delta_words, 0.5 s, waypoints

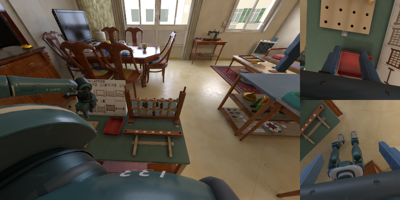R 306 72 156, 0 100 0, 86 0 -51, 110. L -369 457 407, -25 97 2, 11 1 99, 38. Base. Head 31 41. Camera 662, 0 65 76, 100 0 0

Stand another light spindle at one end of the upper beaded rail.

R right 0 L left 142 down 75 near 36 tipaway 1 cw 1 tipleft 8 B500500500
